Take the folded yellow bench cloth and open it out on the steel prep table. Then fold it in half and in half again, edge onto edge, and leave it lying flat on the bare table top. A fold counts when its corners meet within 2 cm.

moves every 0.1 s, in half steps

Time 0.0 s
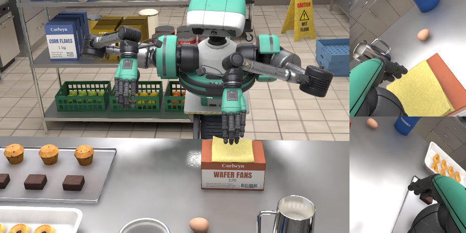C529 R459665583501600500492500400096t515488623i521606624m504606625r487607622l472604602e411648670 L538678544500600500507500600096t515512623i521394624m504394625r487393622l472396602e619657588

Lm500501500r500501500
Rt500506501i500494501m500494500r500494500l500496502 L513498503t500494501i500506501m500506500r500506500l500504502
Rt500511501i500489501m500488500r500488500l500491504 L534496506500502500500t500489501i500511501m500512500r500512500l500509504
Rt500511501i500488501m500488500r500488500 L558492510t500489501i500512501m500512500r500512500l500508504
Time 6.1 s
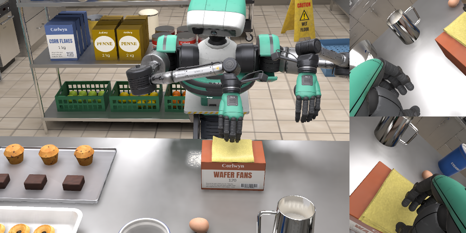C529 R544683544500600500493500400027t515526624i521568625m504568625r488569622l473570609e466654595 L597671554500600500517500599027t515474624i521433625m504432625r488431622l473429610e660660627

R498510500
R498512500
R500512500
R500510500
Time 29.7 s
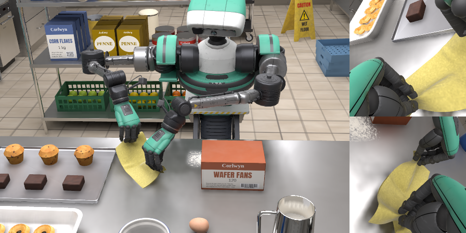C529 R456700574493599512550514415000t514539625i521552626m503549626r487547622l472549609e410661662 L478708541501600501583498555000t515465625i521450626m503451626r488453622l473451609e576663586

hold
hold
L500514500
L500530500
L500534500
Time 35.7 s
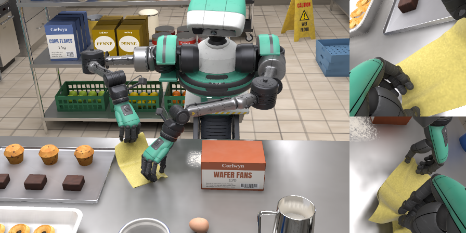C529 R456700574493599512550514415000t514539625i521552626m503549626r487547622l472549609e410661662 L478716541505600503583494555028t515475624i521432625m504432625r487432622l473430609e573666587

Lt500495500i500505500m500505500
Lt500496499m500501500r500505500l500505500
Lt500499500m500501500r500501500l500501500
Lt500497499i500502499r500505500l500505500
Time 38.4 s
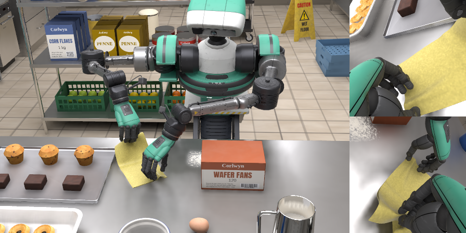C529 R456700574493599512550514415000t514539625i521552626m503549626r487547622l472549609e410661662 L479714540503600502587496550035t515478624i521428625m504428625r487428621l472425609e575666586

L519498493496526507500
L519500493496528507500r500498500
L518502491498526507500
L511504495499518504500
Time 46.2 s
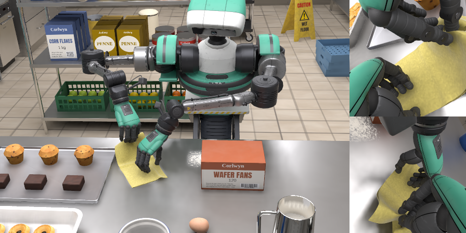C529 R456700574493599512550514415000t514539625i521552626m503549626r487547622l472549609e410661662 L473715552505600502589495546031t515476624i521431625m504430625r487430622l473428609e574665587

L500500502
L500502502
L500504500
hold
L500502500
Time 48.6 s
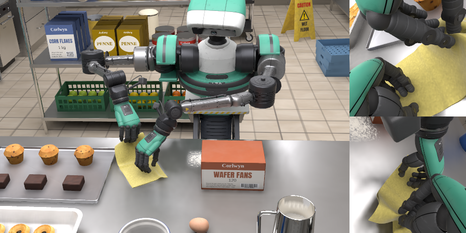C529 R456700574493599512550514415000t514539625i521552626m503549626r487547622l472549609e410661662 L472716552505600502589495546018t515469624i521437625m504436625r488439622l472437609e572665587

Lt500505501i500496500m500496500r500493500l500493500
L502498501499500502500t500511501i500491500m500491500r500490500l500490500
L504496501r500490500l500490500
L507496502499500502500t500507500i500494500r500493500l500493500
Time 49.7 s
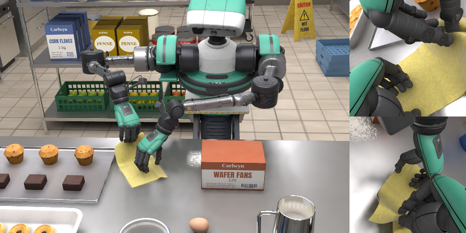C529 R456700574493599512550514415000t514539625i521552626m503549626r487547622l472549609e410661662 L473715552503600501589497546036t515479624i521428625m504427626r488428622l472426609e574665587

L500504502t500498500m500503500l500501500
L500504500t500498500i500501500m500501500l500501500
Lt500494499i500503499m500502499
L500502500t500499500i500501500m500501500
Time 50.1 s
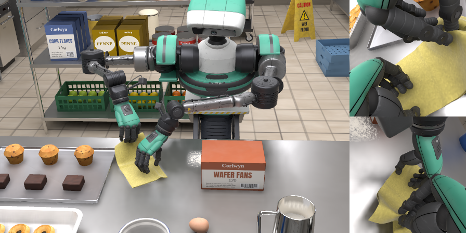C529 R456700574493599512550514415000t514539625i521552626m503549626r487547622l472549609e410661662 L473716552503600501589497546028t515474624i521430625m504430625r488430622l472428609e574666587

Lt500496499i500502500m500502499r500505500l501505500
Lt500503501i500500501m500501501r500501500l501500500
hold
Lr500498500l500498500
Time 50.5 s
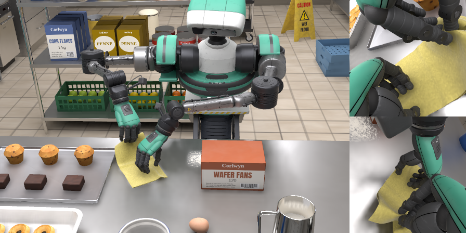C529 R456700574493599512550514415000t514539625i521552626m503549626r487547622l472549609e410661662 L473716552503600501589497546030t515476625i521431626m504431626r488431622l473428609e574666587

Lt500501500
Lm500500499r500499500
hold
Lt500499500i500501500m500501499r500501500
Lt500495500i500505500m500504500r500505500l500505500
L498500499
L495502497m500504501
Lt500496499i500503499m500501500r500506500l500506500
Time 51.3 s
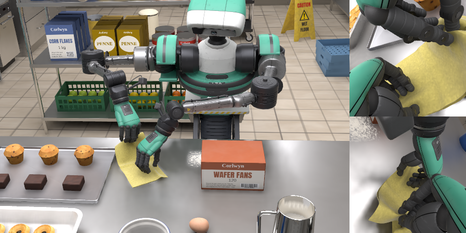C529 R456700574493599512550514415000t514539625i521552626m503549626r487547622l472549609e410661662 L472716552503600501589497546021t515471624i521436626m504435625r488435622l473433610e573666587

L498500499t500492498i500505499m500501500
L496500499t501489497i500506498m500502499r500505500l500505500
L498498499t501492498i500504499
Lr500502500l500502500
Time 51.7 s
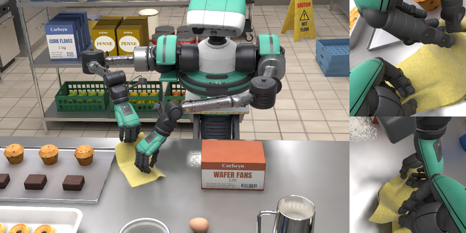C529 R456700574493599512550514415000t514539625i521552626m503549626r487547622l472549609e410661662 L472716552503600501589497546007t516462622i521441624m504437624r488440622l472438610e572666587

L500498500t500501501
Lt499503502i500499501
Lt499505502i500498501m500499501r500501500l500501500
Li500499501m500500501r500502500
Ll500502500
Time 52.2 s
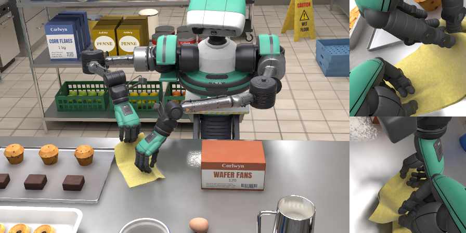C529 R456700574493599512550514415000t514539625i521552626m503549626r487547622l472549609e410661662 L472716552503600501589497546012t515465624i521440625m504437625r488443622l472440610e572666587

Lm500501500
Lr500501500
Lt500498500i500501500m500501500l500501500
L500500498t500496499i500502499m500502499
L498498499i500503500
L496498499t500497499r500501500l500501500
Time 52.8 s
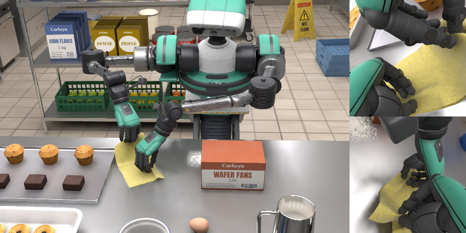C529 R456700574493599512550514415000t514539625i521552626m503549626r487547622l472549609e410661662 L471716551503600501589497546007t515463623i521442625m504439624r488444622l472442610e572666587

Lm500501500
L498498500t500498500
L500496500i500501499
Lm500501500r500501500l500501500
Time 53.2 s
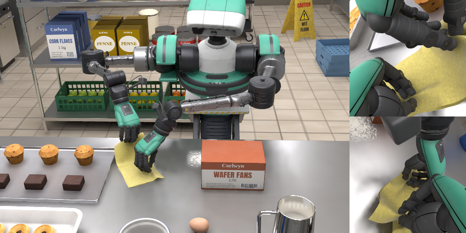C529 R456700574493599512550514415000t514539625i521552626m503549626r487547622l472549609e410661662 L471715551503600501589497546004t515461623i521444625m504440625r488445622l472443610e571666587

Li500501499
Lt500499500i500501500m500501500
hold
L500492500r500501500
L500484500m500501500l500501500
L500472500t500499499i500501500
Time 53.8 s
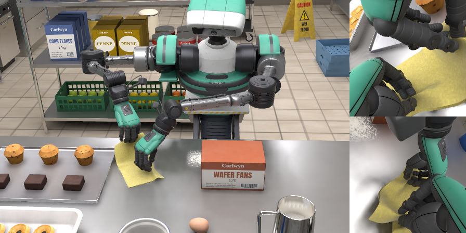C529 R456700574493599512550514415000t514539625i521552626m503549626r487547622l472549609e410661662 L471714551503600501589497546002t515460623i521445624m504441625r488446622l472444610e572665587

L500468502
L500478502r500501500
Lt500499500
hold
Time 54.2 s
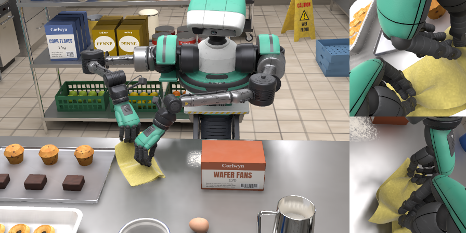C529 R456700574493599512550514415000t514539625i521552626m503549626r487547622l472549609e410661662 L471710551503600501589497546001t515459623i521445625m504442625r488447622l472445609e572663587

hold
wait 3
R494498499500486500500 L505500505499488502500t500496499i500503499m500501500
R485496499500472500500 L511500512499476504500t501495499m500502500
R481496497502466500500i499490496 L517498519499468504500
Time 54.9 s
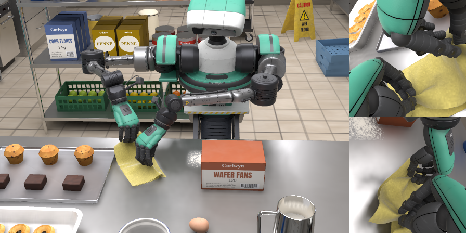C529 R454700573491599511559514420000t514539625i521552626m503549626r487547622l472549609e410661662 L472710552501600501584499554000t516458623i521445625m504443625r488447622l472445609e574663587

R480496495504464501500t502514495 L518498522499464502500i500504499l500501500
R478496495505462503500 L519498528498462500500t500495499m500501500r500501500e514476497
R478498495503462505500 L521498534500462500500t500495498l500502500
R480502495504464507500 L523498536502462500500i500505499m500501500
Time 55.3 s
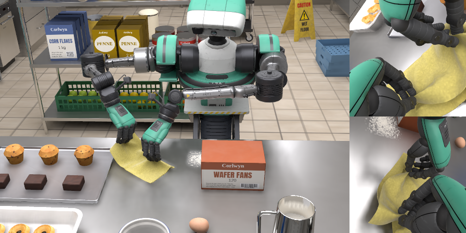C529 R449699572487599510578517439000t515539625i522552626m503549626r487547622l472549609e410663657 L476709558499600500567501574000t516458623i521445625m504444625r488448622l472446610e578659586

R486508495507468511500 L523498536500462500500t500495498m500501500r500501500
R494518493510470514500 L523500534500464498500
R504528493508472515500 L524502531501468498500i499505498e498502500
R514532490504476507500 L531502525502470500500t501494498m500501499r500501500l501501500e506516499
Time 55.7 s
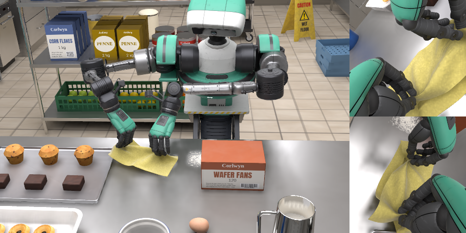C529 R447703571476596511587527460000t515539625i522552626m503549626r487547622l472549609e412667649 L481709565500600500545501589000t515458623i521445625m504445625r488449622l472447609e578658586

R520534489499480496500 L537502518500472500500e512516497
R524534488494484483500 L540502513500476498500m500501500
R526534487489486474500 L540502511501480498500
R522530488490488467500 L535502508502482500500
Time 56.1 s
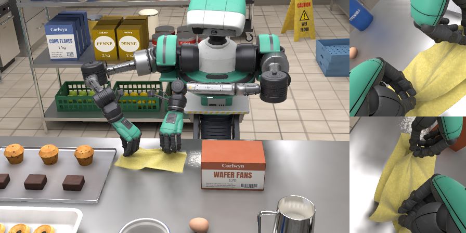C529 R453711568484599505594517471000t515539625i522552626m503549626r487547622l472549609e413669648 L489710568500600500528501596000t515458623i521445625m504446624r488450622l473448609e582660585

R517526492492490467500 L528502505500486500500
R509516496493494479500 L517500502500492498500
R504506499496498491500
hold
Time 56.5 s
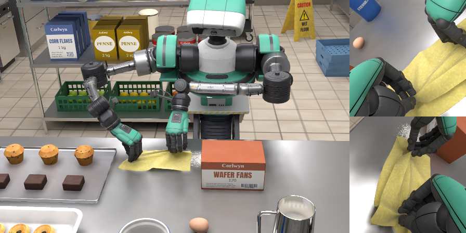C529 R456714566500600499597500475000t515539625i522552626m503549626r487547622l472549609e412671650 L493710569500600500521501598000t515458623i521445625m504446625r488450622l473448609e584660585

hold
hold
R500504500
R500510500
R500512500
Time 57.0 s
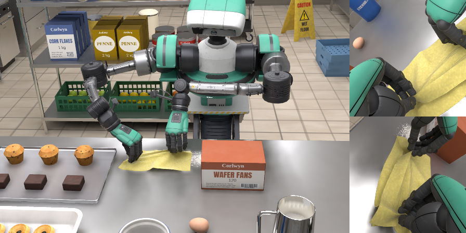C529 R456715566500600499597500475000t515539625i522552626m503549626r487547622l472549609e412671650 L493710569500600500521500598000t515458623i521445625m504446625r488450622l473448609e584660585

hold
hold
R498504500
hold
L500500500
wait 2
R498504500t501511497i499492498m501499499r500502500l500501500
R496504501t501500499i499502500m500508500r500509501l499507501
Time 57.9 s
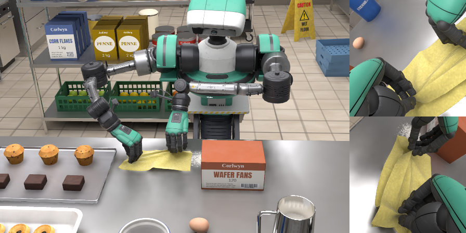C529 R456715566500600499597500475000t515539625i522552626m504549626r487547621l472550609e412671650 L493710569500600500521500598000t515458623i521445625m504446625r488450622l473448609e584660585

R494504501t500489499i499514500m500518500r500519501l499520501
Rt501485500i499518500m500516500r499523501
R496502501t501483500i499519498m501515500r500515500l501512499
R496504501t501486500i499517498r500507499l502506499
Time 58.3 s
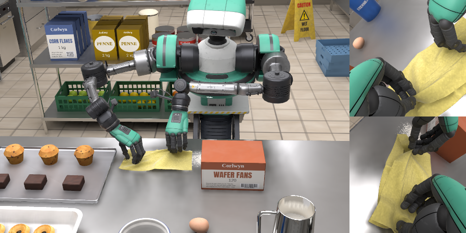C529 R455716567500600499597500475024t515527624i521566626m504566625r487569623l471568610e412671650 L493710569500600500521500598000t515458623i521445625m504446624r488450622l473448609e584660585

R496502501t500490499i500512498m500504500l501505499
R497502503
R497502503i501498501
R496502501t500504500i500500501r500498500l500498500
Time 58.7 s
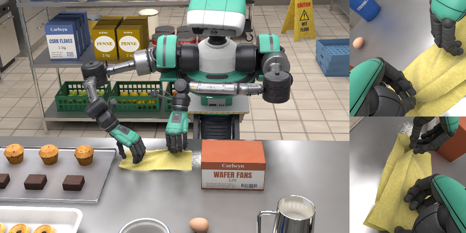C529 R454716567500600499597500475040t515519623i521577624m504570625r487571622l472573609e412671650 L493710569500600500521500598000t515458623i521445625m504446624r488450622l473448609e584660585

R496502501t501511500i500497501m500499500
R496500501t501514499i500497500m500498500
R496494501
R498486500t500507499i500497500m500498500r500499500l500499500
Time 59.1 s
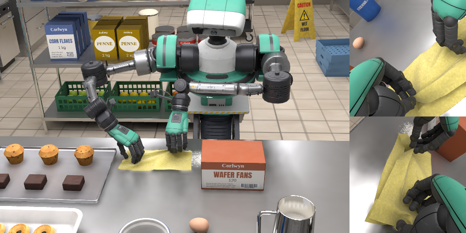C529 R453715567500600499597500475025t516531623i521573625m504568625r487569622l472571609e412670651 L493710569500600500521500598000t515458623i521445625m504446624r488450622l473448609e584660585

R500466500i500497500m500497500r500498500l500498500
R502454500t499491502m500503501r500502500l500502500
R502468500m500503500
R500488500
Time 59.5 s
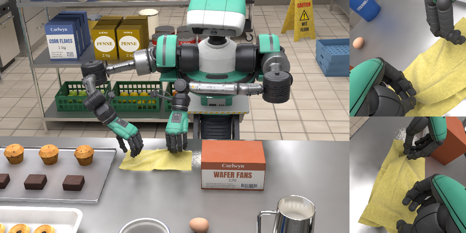C529 R453708567500600499597500475028t515527624i521571625m504569626r487569622l472571609e412669650 L493710569500600500521500598000t515458623i521445625m504446624r488450622l473448609e584660585

hold
hold
R500496502502510500500 L500486492504500501500
R501490504502520501500 L500470484508500500500
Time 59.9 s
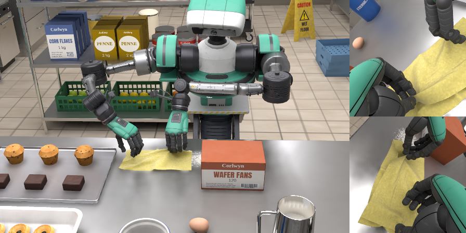C529 R453708567500600500596500473032t515524624i521570625m504570625r487570622l472572609e412669651 L493709569500600501521499598000t515458623i521445625m504446624r488450622l473448609e584660585

R501488506500528502500 L499454471508500498500
R500486508500532500500 L497446462506500499500
R500486510500534500500 L494446450504500499500e490474502
R500486508500536500500 L493454438504500499500e486476503
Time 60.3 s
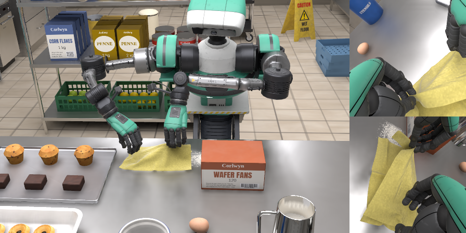C529 R453706568500600501589500455032t515524624i521570625m504570625r487570622l472572609e411665657 L492700562501600506521494598000t515458623i521445625m504446624r488450622l473448609e583656585

R499486506500536500500 L491466428506502499500e481486505
R499488506498534500500 L491478422508504498500e475492506
R500494508498534500500 L491496422508506498500e467484508
R500498510500534500500 L492508424508504498500e464490511
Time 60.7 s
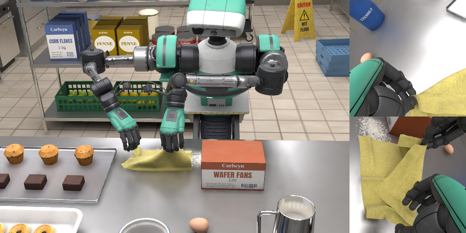C529 R453703570500600500572501431032t515524624i521570625m504570625r487570622l472572609e410661664 L490694545503599512524488596000t515458623i521445625m504446624r488450622l473448609e577652586

R500498508500534500500 L493516430508504500500e459504510
R500500508500534500500 L493526438508504500500
R500500508500534500500 L493528446504504499500
R500498508500534500500 L494528458502504500500
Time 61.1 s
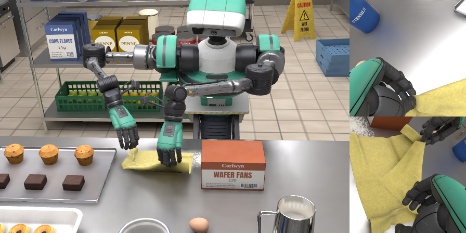C529 R453703572500600501552501415032t515524624i521570625m504570625r487570622l472572609e410657670 L489698532504598518527481595000t515458623i521445625m504446624r488450622l473448609e567654589

R500498508498532500500 L495526470502502500500
R499498506498526500500 L497520480501502498500
R501498504500516500500 L500510490501500498500
hold
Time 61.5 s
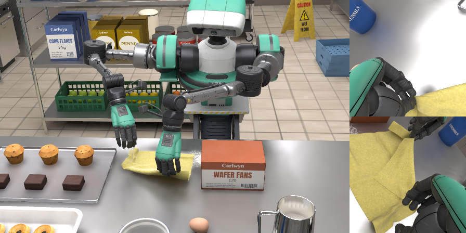C529 R453703573500600500535500406032t515524624i521570625m504570625r487570622l472572609e411655673 L488703527506598520528479594000t515458623i521445625m504446624r488450622l473448609e560657592

L500500500
hold
hold
R500500500
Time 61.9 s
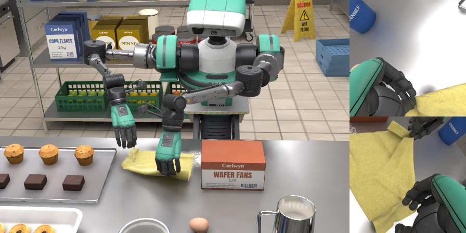C529 R453703573500600501535501406032t515524624i521570625m504570625r487570622l472572609e410655672 L488703527506598520527479594000t515458623i521445625m504446624r488450622l473448609e560657592

hold
hold
hold
hold
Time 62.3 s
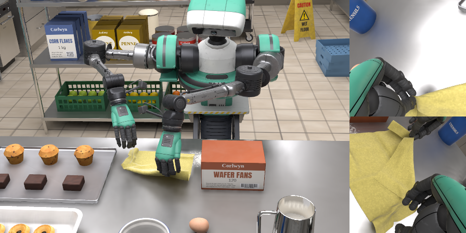C529 R453703573500600501535501406032t515524624i521570625m504570625r487570622l472572609e410655672 L488703527506598520527479594000t515458623i521445625m504446624r488450622l473448609e560657592

hold
hold
L499510496498500500500t501495499i500504499m500499500r500499500l499499500
L500520492497500503500t500503500i500498499m500495500r500493500l499494500
L500524492495500503500t500513501i500490500m500488501r500487500l500489500
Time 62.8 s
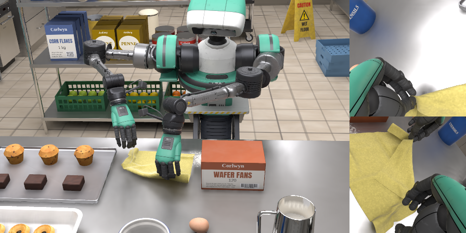C529 R453703573500600501535501406032t515524624i521570625m504570625r487570622l472572609e410655672 L488705526505598519528480594000t515458623i521444625m504445624r488448622l472447609e561658592

L500520492494500501500t500517501i500487500m500487501r500482501l499484500
L499510496496500501500t500515502m500490501r500488500l500487500
L500496500496500501500t500508501r500493499l501492500
L501478506494500501500r500498499l501496500
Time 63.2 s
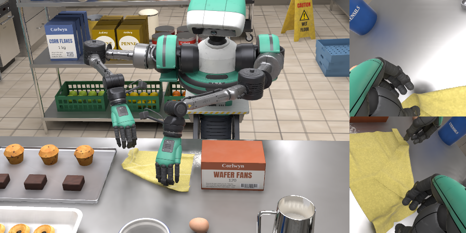C529 R453703573500600501535501406032t515524624i521570625m504570625r487570622l472572609e410655672 L488707525504599515528484595028t515475625i521432625m504431626r487432622l472430610e562659591

L504464516494500501500
L510462539492500502500
L517470562492502502500e575476478
L522484579493502504500e580476480
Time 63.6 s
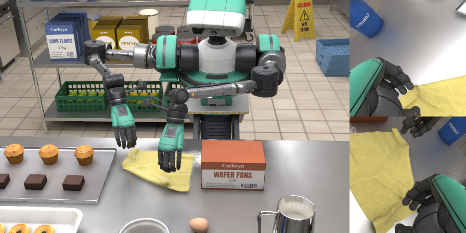C529 R453703573500600501535501406032t515524624i521570625m504570625r487570622l472572609e410655672 L490700532503600509528490595029t515475625i521431625m504431626r487431621l473429610e573655587

L523496587495502503500e568486485
L524502589496502501500
L523502585496502501500
L528506582496500501500
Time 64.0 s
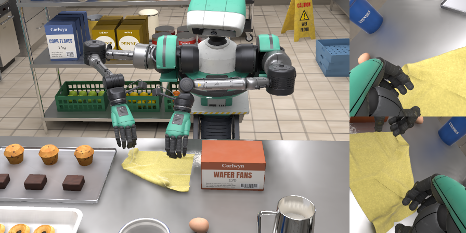C529 R453703573500600501535501406032t515524624i521570625m504570625r487570622l472572609e410656672 L495700552500600504530497595029t515475625i521431625m504431626r487431621l473429610e587653585

R502500501 L534514580498500500500
R507508504500510500500 L539526575e537502499
R514518507502520501500 L539534565e535504500
R516524508502524501500 L525538541
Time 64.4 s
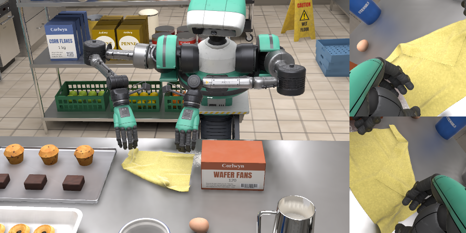C529 R455706574500600502526502403032t515524624i521570625m504570625r487570622l472572609e410655672 L503706567500600502530498595029t515475625i521431625m504431626r487431621l473429610e596654584

R516524508502524501500 L510540516
R508514506500516500500 L500524502
L500508500
R500500502500500500500
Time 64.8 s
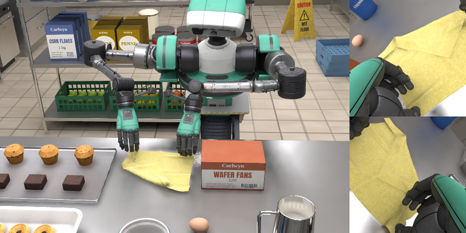C529 R456708575500600502517502401032t515524624i521570625m504570625r487570622l472572609e410656672 L503710568500600503530497595029t515475625i521431625m504431626r487431621l473429610e596656584

hold
R502502500 L500502500
R510514498 L501514496
R516528498 L502526491
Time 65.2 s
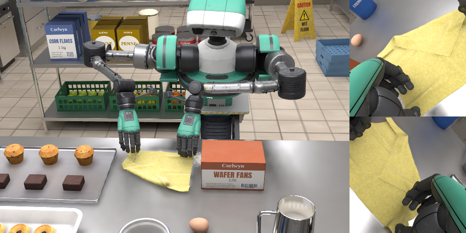C529 R458711575500600502517502402032t515524624i521570625m504570625r487570622l472572609e410656671 L503712567500600503530497595029t515475625i521431625m504431626r487431621l473429610e596657584

R512530499 L502526493498500500500
R502522501 L501520498
R495516503 L500514500
R490514502 L500512502
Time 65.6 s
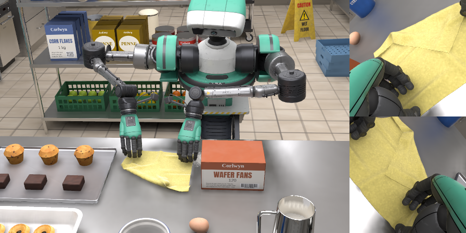C529 R458715575500600502517502402032t515524624i521570625m504570625r487570622l472572609e410657670 L504716566500600502530498595028t515475625i521432625m504432625r487431621l473429610e597659584

R490512500 L500512502
R492510500
R494510501i500500501
R494508501m500501501 L500508500i500499500
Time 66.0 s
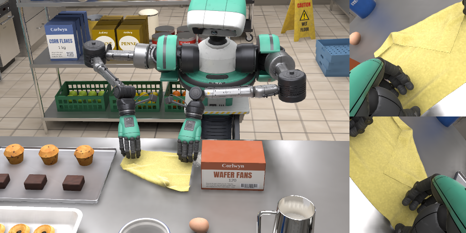C529 R457716575500600501517501402031t515524624i521570625m504570625r487570622l472572609e410657671 L504716566499600501530499595028t515475625i521432625m504432625r487431621l473429610e597659584

Rt500499500i500501501 L500506500m499499500
R496508501
Lm499498501
hold
Li500499501
Ri499502501 Lm500498501
Rt500503500i500498500m500497500r500497500l500497500 Lt500497500i500501501m500502501r500503500l500502500
Rt500505500i500495500m500495500r500495500l500495500 L500508500t500494500i500505500m500505500r500505500l500505500
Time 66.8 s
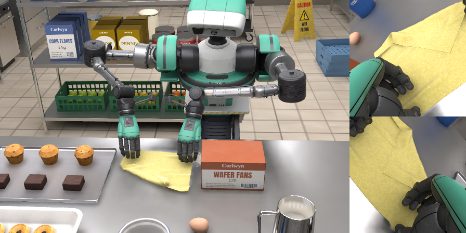C529 R456716575500600501517501402032t515523624i521569626m504570625r487570622l472572609e410656671 L504716566500600501530499595028t515475625i521431626m504431625r487431621l473429610e597659584

R498510500t500505500i500494500m500495500 Li500506500
Rt500505500m500495500r500495500l500495500 Lt500495500i500507500m500506500r500505500l500505500
Rt500505500i500495500m500495500r500495500l500494500 Lt500495500i500506500m500505500r500505500l500506500
Ri500495500m500495500r500495500l501494500 Lt500495500i500506500m500505500r500505500l500506500
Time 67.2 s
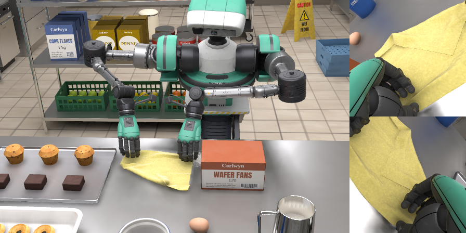C529 R456716575500600501517501402019t515529625i521563625m504563625r487564622l472565609e410656671 L504716566499600501530499595014t515468625i521439626m504438625r487438622l472436610e597660584

Rt500504500i500495500m500495500r500495500l501494500 Lt500495500i500506500m500505500r500505500l500506500
Rt500505500i500495500m500495500r500495500l500494500 Lt500495500i500506500m500505500r500505500l500506500
Rt500505500i500495500m500495500r500495500l500494500 Lt500495500i500506500m500505500r500505500l500506500
Rt500505500i500495500m500495500r500495500l500494500 Lt500495500i500506500m500505500r500505500l500506500
